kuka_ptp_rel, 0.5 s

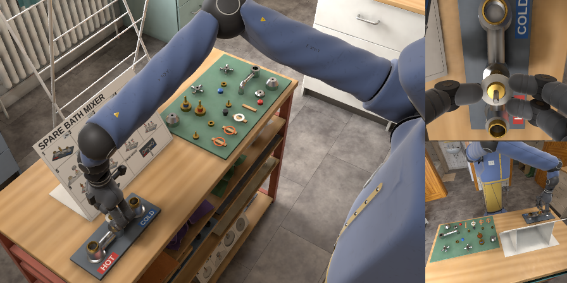R joints 110 -5 -117 81 -65 23 7, 770 226 101, 1 0 -100, -99 16 -1, 26, tips 0 -26 159, 15 22 160, -15 22 160. Torso joints 688. Base. Camera 175 694 1192, 33 -58 -74, -88 -48 -1

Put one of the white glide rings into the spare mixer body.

PTP_REL {A1 -0.79, A2 -0.09, A3 -0.29, A4 -0.08, A5 0.34, A6 -0.72, A7 0.06}
GRIP(11.4)
